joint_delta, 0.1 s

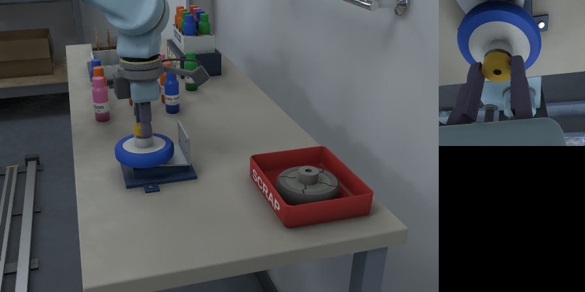R joints -9 12 -15 108 -16 71 149, 482 -30 93, 0 0 -100, 6 -100 0, 30. Torso joints 372. Camera 387 -813 435, 24 87 -43, 96 -27 0

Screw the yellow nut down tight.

R504500501501496496480515
